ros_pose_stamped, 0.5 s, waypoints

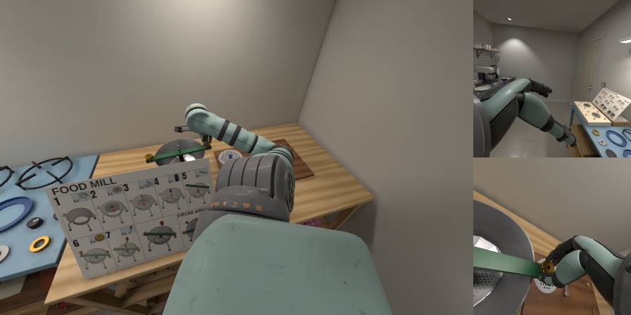R 231 -626 171, 0 0 -100, 4 -100 0, 21, tips 13 20 104, 18 54 106, 4 54 105. L 389 249 585, 70 -47 -54, -67 -69 -27, 81, tips 13 10 103, 18 -89 104, 3 -89 105. Base. Head -80 43. Camera 21 -83 630, 10 -72 -69, -98 -17 3
right_pose: {position: {x: 0.2315, y: -0.6262, z: 0.1715}, orientation: {x: 1.000, y: 0.021, z: 0.001, w: 0.001}}
right_gripper: {position: 0.0212}
right_thumb: {thumb_x: 0.0128, thumb_y: 0.0202, thumb_z: 0.1043}
right_index: {index_x: 0.0177, index_y: 0.0541, index_z: 0.1055}
right_middle: {middle_x: 0.0035, middle_y: 0.0539, middle_z: 0.1054}
left_pose: {position: {x: 0.3894, y: 0.2491, z: 0.5854}, orientation: {x: 0.787, y: -0.391, z: 0.473, w: 0.062}}
left_gripper: {position: 0.0806}
left_thumb: {thumb_x: 0.0127, thumb_y: 0.0103, thumb_z: 0.1033}
left_index: {index_x: 0.0178, index_y: -0.0890, index_z: 0.1043}
left_middle: {middle_x: 0.0034, middle_y: -0.0895, middle_z: 0.1053}
base: {forward: 0.0000, left: 0.0000, turn_left: 0.000}
head: {pan: -1.397, tilt: 0.754}

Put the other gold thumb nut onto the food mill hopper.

right_pose: {position: {x: 0.2319, y: -0.6255, z: 0.1721}, orientation: {x: 0.985, y: 0.175, z: 0.001, w: 0.000}}
right_gripper: {position: 0.0268}
right_thumb: {thumb_x: 0.0127, thumb_y: 0.0173, thumb_z: 0.1045}
right_index: {index_x: 0.0179, index_y: 0.0569, index_z: 0.1059}
right_middle: {middle_x: 0.0034, middle_y: 0.0566, middle_z: 0.1053}
left_pose: {position: {x: 0.3892, y: 0.2495, z: 0.5854}, orientation: {x: 0.787, y: -0.391, z: 0.473, w: 0.062}}
base: {forward: 0.0001, left: 0.0000, turn_left: 0.000}
